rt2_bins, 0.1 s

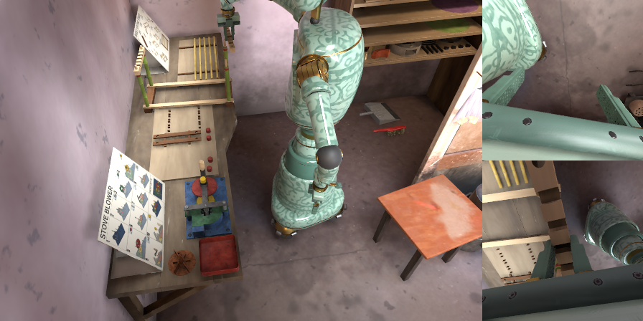R 458 -271 1132, 1 1 -100, -96 -29 -1, 23. L -22 361 636, 6 -4 -100, 8 100 -4, 110. Base. Camera 140 1395 2020, 12 -67 -73, -99 -13 -4

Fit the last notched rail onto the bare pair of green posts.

0 127 126 124 128 129 122 255 128 128 128 128 128 128 0 128 128 128
